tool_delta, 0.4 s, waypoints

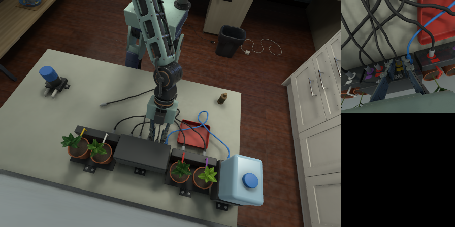R 0 644 210, -9 91 -40, 97 0 -23, 24. Base. Camera 703, 7 89 45, 100 -8 0

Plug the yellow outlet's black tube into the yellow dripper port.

R510474462505500508500 B500500500
